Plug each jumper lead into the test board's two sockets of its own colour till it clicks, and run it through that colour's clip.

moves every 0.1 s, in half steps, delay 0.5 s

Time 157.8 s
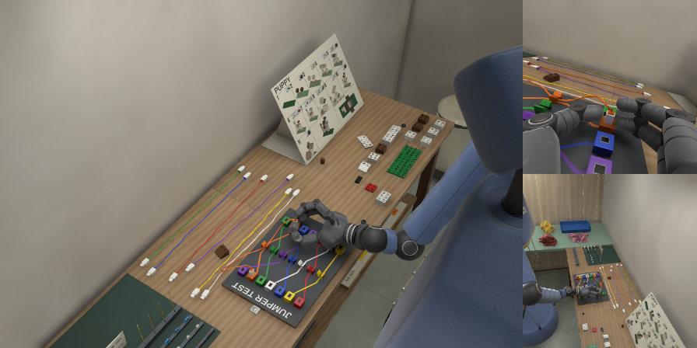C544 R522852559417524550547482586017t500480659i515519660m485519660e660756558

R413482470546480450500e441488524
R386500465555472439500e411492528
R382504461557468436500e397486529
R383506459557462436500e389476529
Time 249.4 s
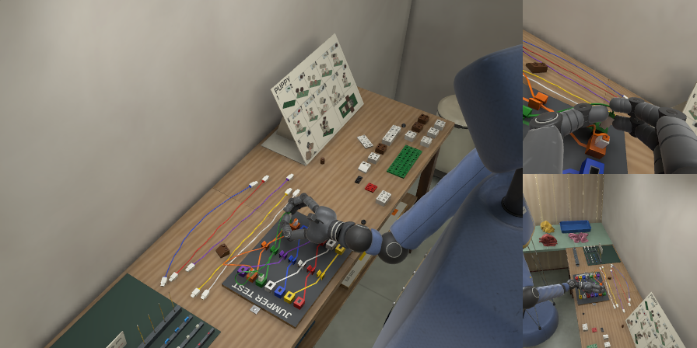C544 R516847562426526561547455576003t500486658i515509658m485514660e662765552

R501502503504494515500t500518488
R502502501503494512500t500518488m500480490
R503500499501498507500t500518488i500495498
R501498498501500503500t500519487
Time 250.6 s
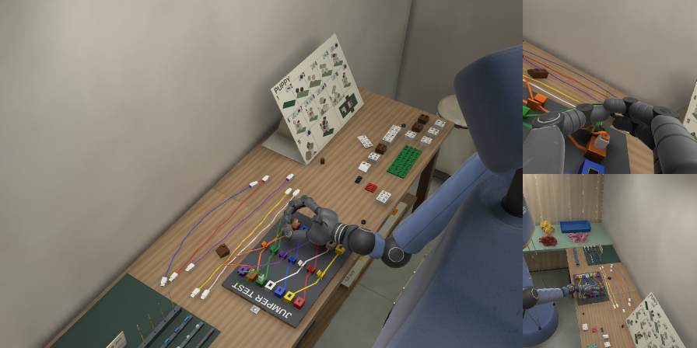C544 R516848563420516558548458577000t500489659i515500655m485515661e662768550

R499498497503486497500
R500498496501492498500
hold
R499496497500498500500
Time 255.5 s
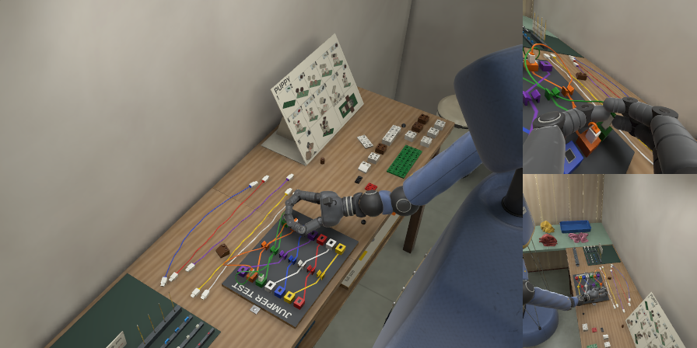C544 R515850563403523506497463593000t500489659i515500656m485514661e670745559

R501506498
hold
hold
R503508497
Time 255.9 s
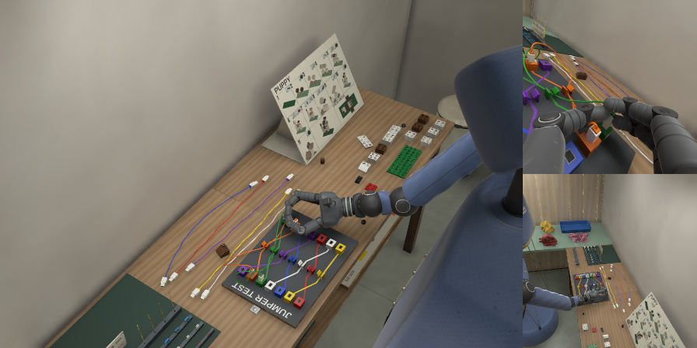C544 R515850563403523506497463593000t500489660i515500656m485514662e669746559

R506512496
R506516496
R504516495
R504512495
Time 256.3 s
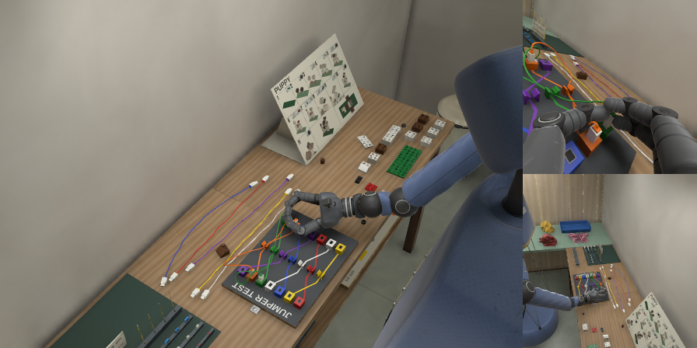C544 R515850563403523506497463593000t500489659i515500656m485515662e669746559

R503512497
hold
hold
R502504496e495500502
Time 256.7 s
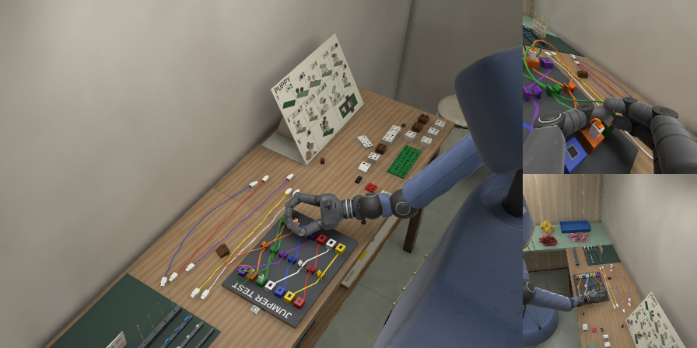C544 R515852562403523506497463593000t500489659i515500656m485515662e669747559

R502498496t500519486m500480490e496496505
Rt500513490i500499498m500483491
Rt500501496i500510502m500495496
Rt500492499i500515503m500503498
R500498496t500490499i500516503m500504498
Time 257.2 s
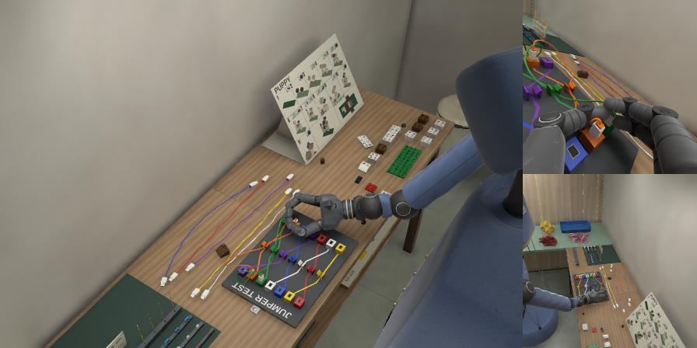C544 R515852562403523506497463593000t500489659i515500656m485515662e669747559

Rt500490500i500511502m500505499
Ri500506501
Rt500499500m500501500
hold
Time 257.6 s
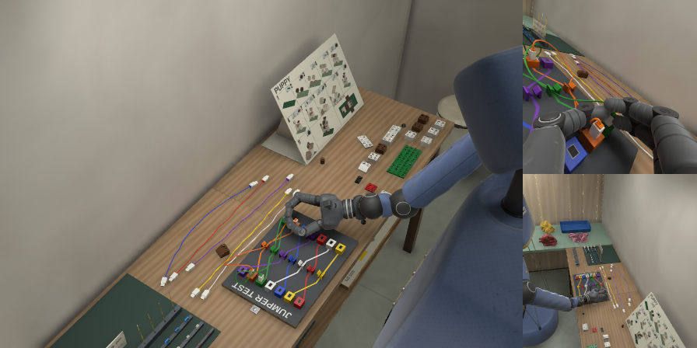C544 R515852563403523506497463593000t500488659i515504657m485515661e669746559

Rt500502500
hold
hold
R500478496t500499500i500502500m500501500
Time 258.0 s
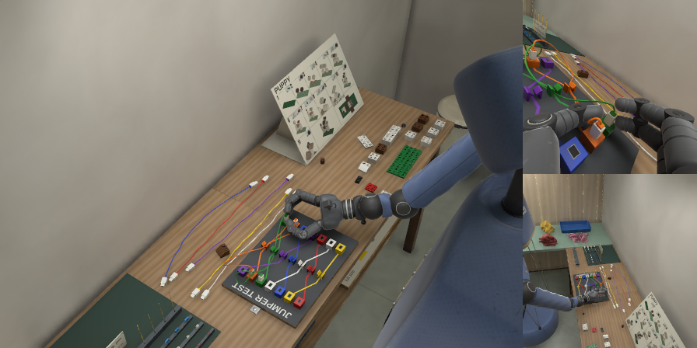C544 R515852562403523506497463593018t500478658i515518660m485519660e669746559

R501458494
R507436494
R514428498504498495500
R512444523514494478500e541434505
R507472549523490458500e528428510
R504488565528486447500
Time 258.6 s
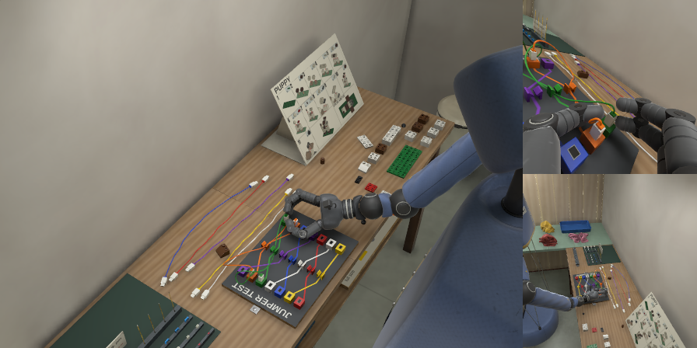C544 R515849562403523506497463593017t500479658i515519660m485520660e671744560

R503496567529482445500
R501500566526480446500
R499504567524480445500
R497504571523476443500
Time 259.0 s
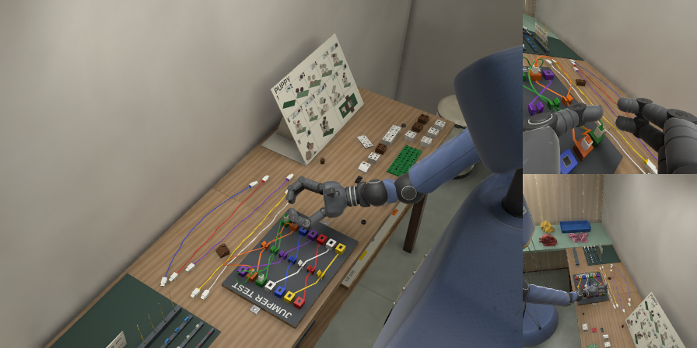C544 R518838565406533506491457590019t500479659i515520660m485520660e678731561

R496504573522472440500e391464544
R497506575519470436500e369462545
R497506575517466437500
R495506575512466438500e338494529
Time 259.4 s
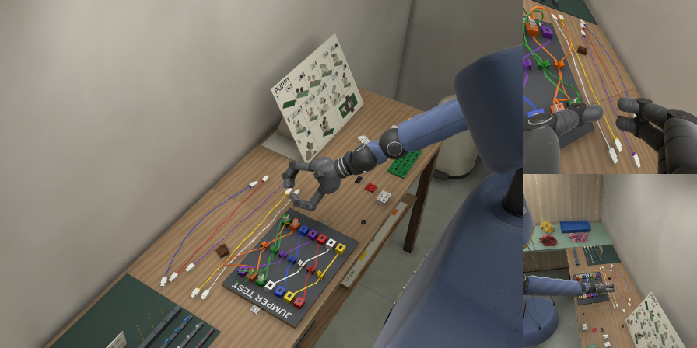C544 R519839580424565505462449577019t500479659i515520660m485520660e673721566

R494508572510466439500e326518517
R495522561505468443500e320530506
R494538552504472451500e328540494
R497552531503484469500e377546487
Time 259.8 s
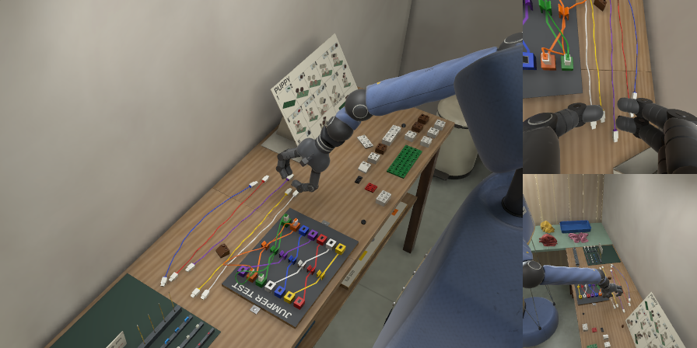C544 R519842596456590504428462558019t500479659i515520660m485520660e649713574

R499556508502494486500
R503538497
R500512496
hold
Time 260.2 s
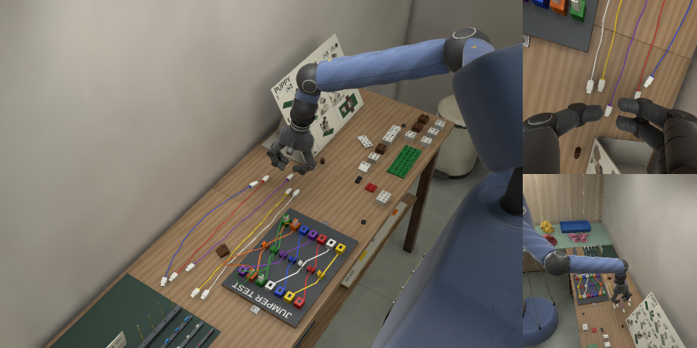C544 R520847611493600503407493535019t500479659i515520660m485520660e617718576

hold
R497516497
R496534498
R496536498
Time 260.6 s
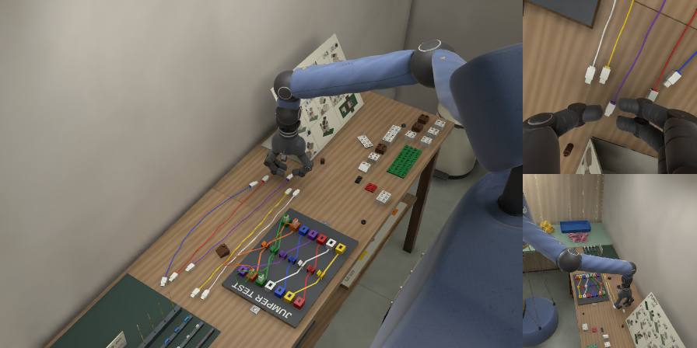C544 R520856614503600503405502530019t500479659i515520660m485520660e609723574

R497524497
R501518498
R501514498
R502508496
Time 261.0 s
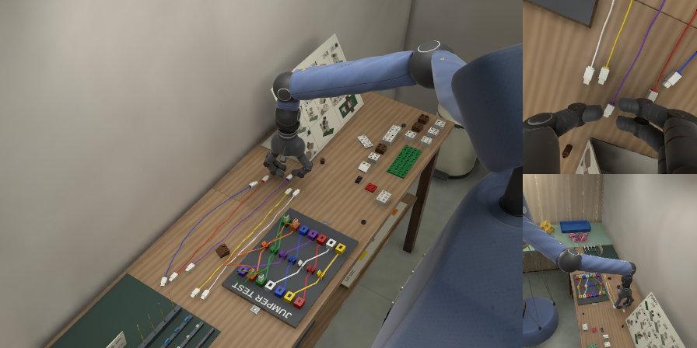C544 R519859614503600504405502530019t500479659i515520660m485520660e607725574

hold
Ri500501502
hold
hold
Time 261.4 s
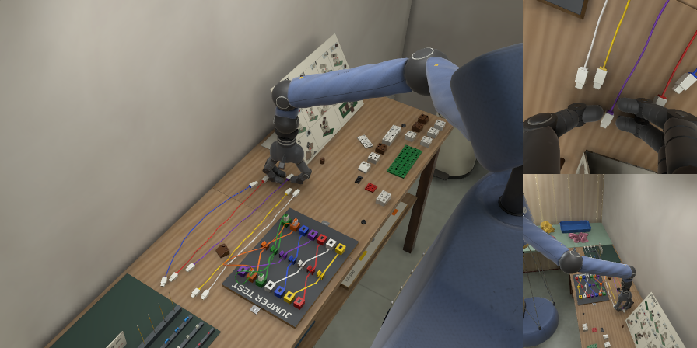C544 R519865614503600504405502530019t500479659i515520659m485520660e605728573

R502504496i500501503
R502506496t500504500i500498502m500496500
Ri500497502
Rt500504501i500497502m500496501
Rt500503501i500497502m500496501
Rt500503500i500497501m500495500
Rt500503500i500496501
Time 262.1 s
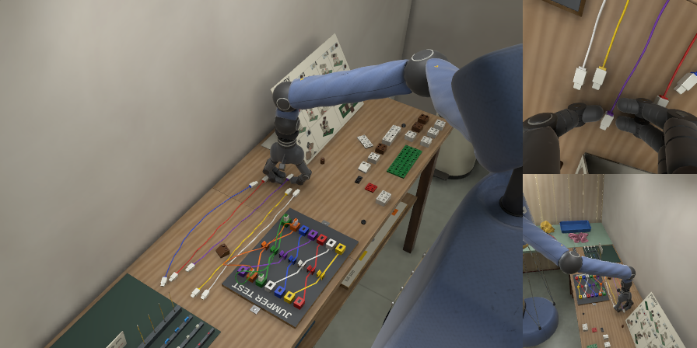C544 R519865614503600504405501530018t500479658i515519659m485520660e605729573

R504508495t500500499i500500501m500499500
Rt500502499i500499500m500497499
Rt500505497i500497499m500495497
Rt500506497
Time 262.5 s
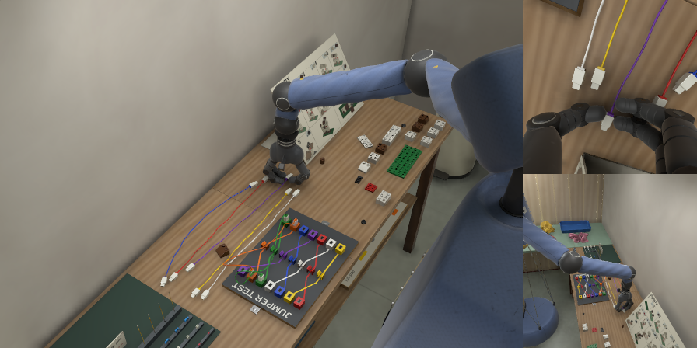C544 R519865614502600504405501530010t500483658i515516659m485515660e605729572

R504504495m500494498
R504494495i500498500
R504480495
R502460496
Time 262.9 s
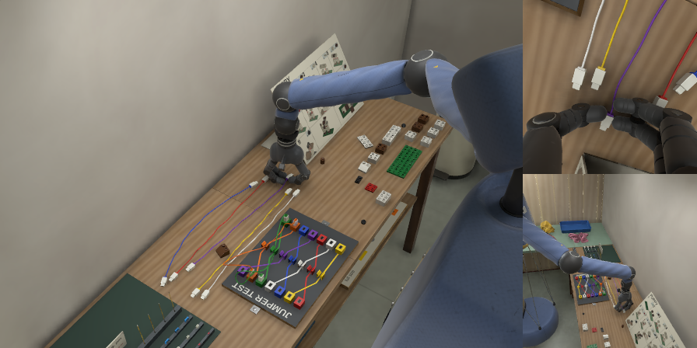C544 R519865614503600504405501530007t500484658i515514658m485514660e605729572

R500450496
R499464497
hold
hold
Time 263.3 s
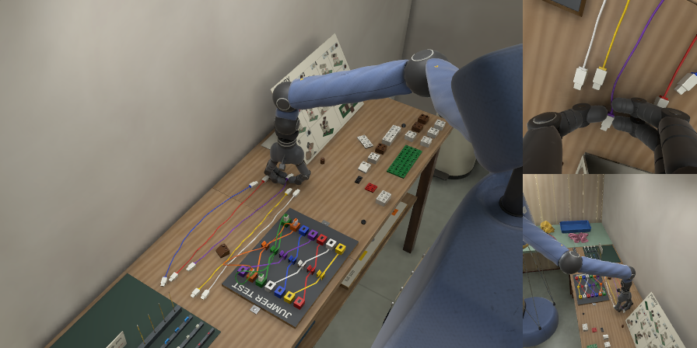C544 R519864614503600504405502530006t500485658i515512658m485515660e606728573

R501498498
R500492496
R498464490e498482504
R492434483501504503500e512468507
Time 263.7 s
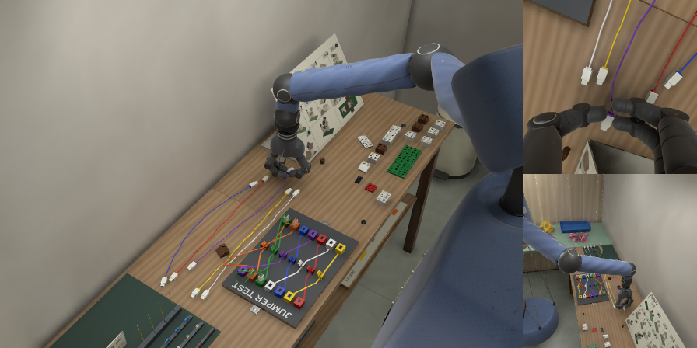C544 R519858614503600504405502530006t500485658i515511658m485515660e608725574

R479410469509516515500e554464511
R469400451516530527500
R461398439522540540500
R454400431523548552500
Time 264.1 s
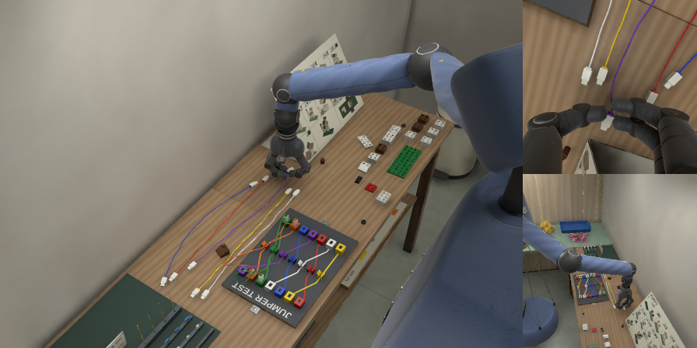C544 R519855614503600504405502530006t500485658i515511658m485515660e608723574

R449404427521550562500
R447404426517550566500e600510487
R449404427511546568500e588516484
R449406427508542571500e576526481
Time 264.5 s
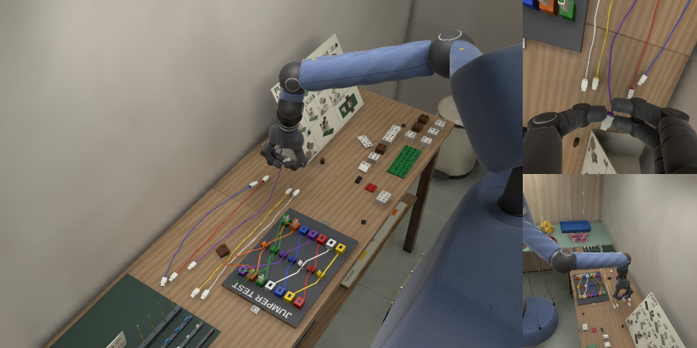C544 R512835605487598516414481547006t500485658i515511658m485515660e626716576

R457420435504534565500e563530482
R463434444502524555500e547532483
R465444452501520551500e533538484
R467456450499516546500e519538487
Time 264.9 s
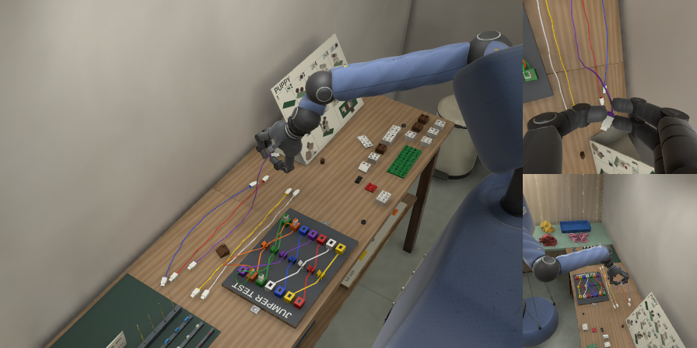C544 R501814591455580539454442567005t500485658i515511658m485515660e646718574

R471466446500512539500
R472472444499510537500
R472476444497510536500
R472484440499508532500e475586478
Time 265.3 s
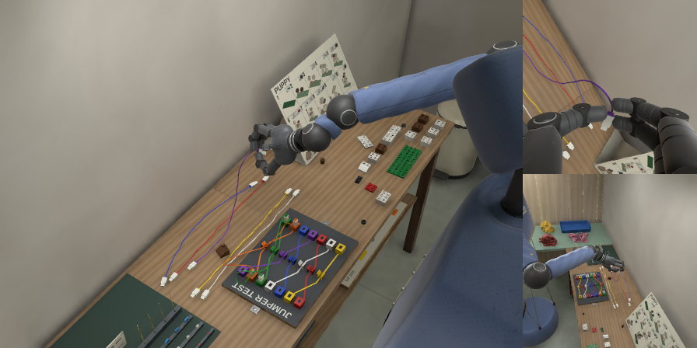C544 R492798579436557552497431572005t500485658i515511658m485515660e654724571

R473494433499508528500
R473500431498508525500
R471502426497506527500
R467510407497506527500e417608459
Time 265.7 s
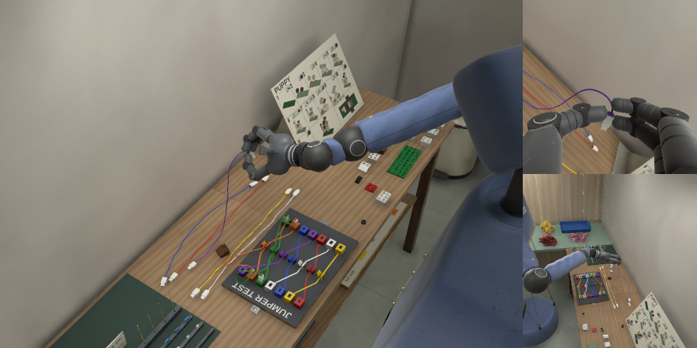C544 R485791568428540556521436573005t500485658i515511658m485515660e652734569

R463518390495506526500e403626442
R461524380494508528500e400636425
R468534381494508528500e412632413
R487564400494506524500e449608418
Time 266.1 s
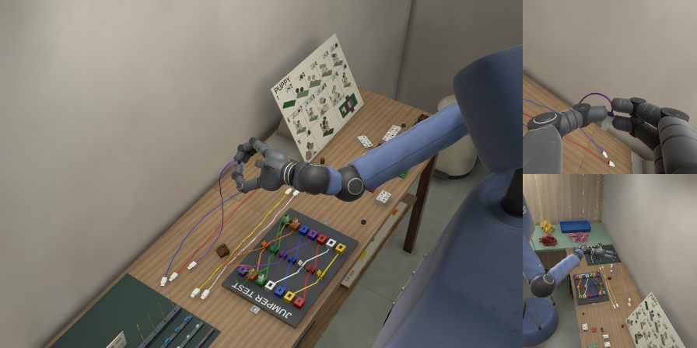C544 R480790553424529558536444575005t500485658i515511658m485515660e642752564

R509596425495506517500e489582432
R529614454498504510500e516556450
R538620473498502505500e531536465
R541622481e534528473
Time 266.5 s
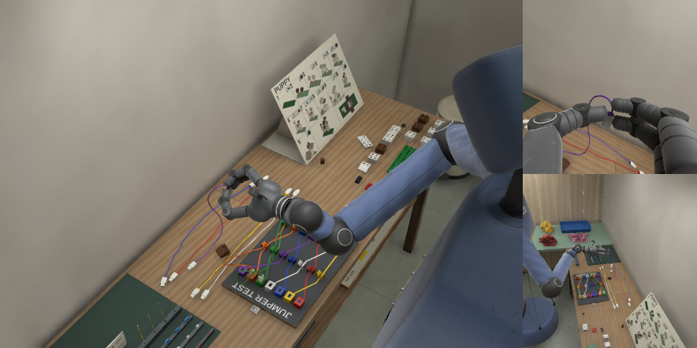C544 R472794530422518560549458576005t500485658i515511658m485515660e622778550

R539616482
R526596485e539536462
R512570492e544538456
R504536495e531522470
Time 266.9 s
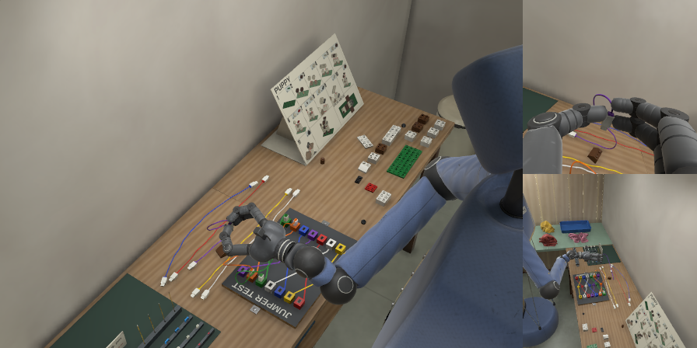C544 R477817519422513561554465577005t500485658i515511658m485515660e623792538

R502510496e515504491
hold
hold
hold
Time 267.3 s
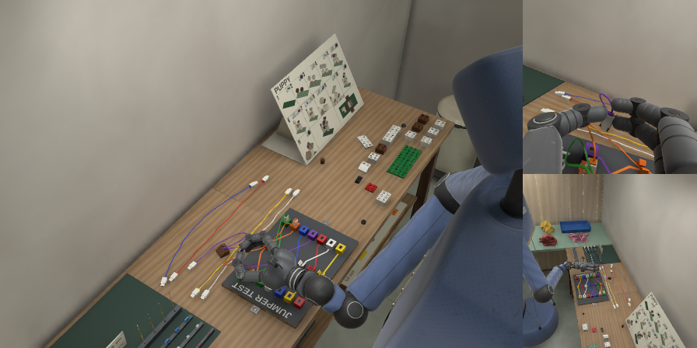C544 R483838517422513561554466577005t500485658i515511658m485515660e631800529

hold
R499504497t500508496i500497499m500491496e508504497
R499510497t500514492i500492496m500486493e514510489
R499518497t500518489i500489494m500482491e516512483
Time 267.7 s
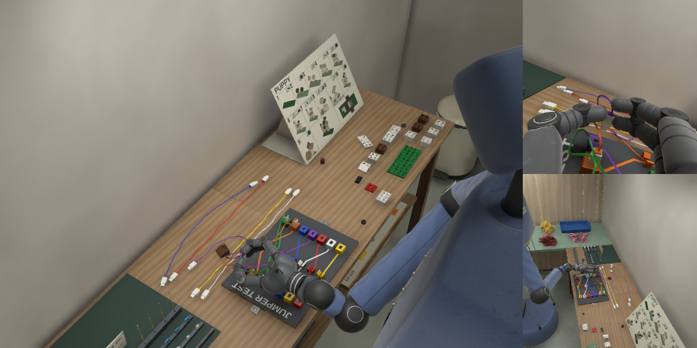C544 R483840517422513561554466577005t500485658i515511658m485515660e632801528

R498520499t500518488i500490495m500481490e514512482
R499524497t500517488e515514480
R499522497t500518488i500496499m500481491e514512482
R502514496i500496499m500480491e511506490
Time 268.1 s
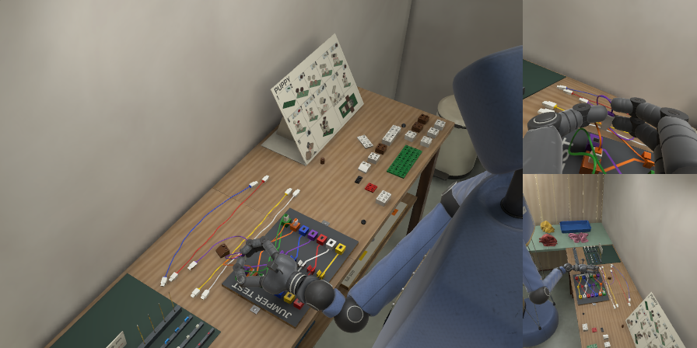C544 R483841517422513561554466577004t500486658i515509657m485515661e633802526

Ri500495498
hold
Rt500519487i500494497m500478489
hold
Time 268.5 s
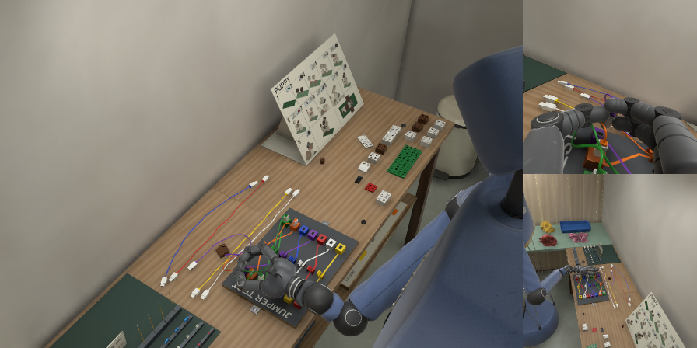C544 R483847517422513561554466577000t500488658i515502654m485514660e636805521

hold
hold
hold
hold
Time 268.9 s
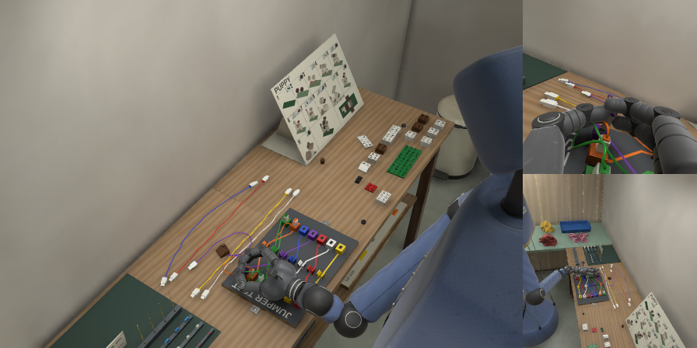C544 R483847517422513561554466577000t500489659i515501655m485514661e636806521

hold
hold
hold
hold
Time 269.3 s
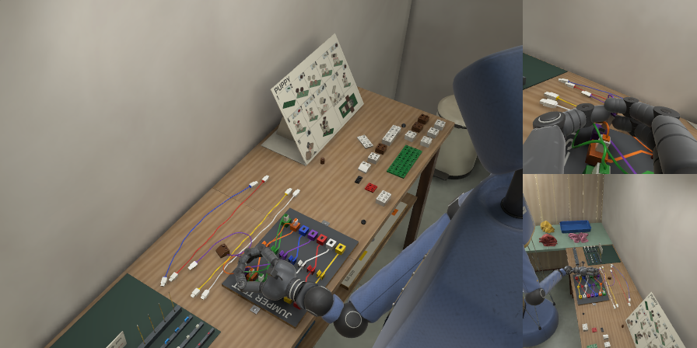C544 R483847517422513561554466577000t500489659i515501656m485514661e636806521

hold
hold
hold
hold
